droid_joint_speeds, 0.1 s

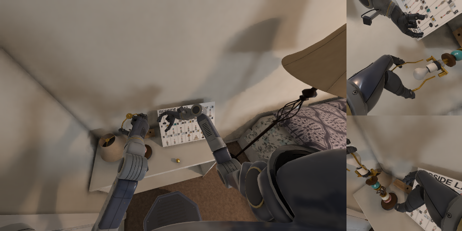R joints 30 25 -37 81 62 -70 -1, 513 -48 267, -24 67 -71, 94 34 0, 70, tips 16 4 125, 24 89 126, 7 89 126, -10 41 66, -22 39 59. L joints -35 -4 -7 127 -46 -61 -43, 452 98 413, 77 57 -28, -59 81 3, 90, tips 15 5 125, 23 -103 125, 6 -96 126, -11 -43 56, -22 -42 51. Torso joints 726. Base. Camera 108 -18 842, 62 -15 -77, -23 -97 0

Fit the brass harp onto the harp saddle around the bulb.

[0.00, 0.00, 0.00, 0.00, 0.00, 0.00, 0.00, 0.27, 0.000, 0.000, 0.000, 0.000, 0.000, 0.000, 0.000, 0.000, 0.000, 0.000, 0.000, 0.000, 0.000, 0.000, 0.000, 0.23, 0.07, 0.25, -0.10, 0.44, 0.28, -0.32, 0.21, 0.000, 0.000, 0.000, 0.000, 0.000, 0.000, 0.000, 0.000, 0.000, 0.000, 0.000, 0.000, 0.000, 0.000, 0.000, 0.000, 0.000, 0.000, 0.00]
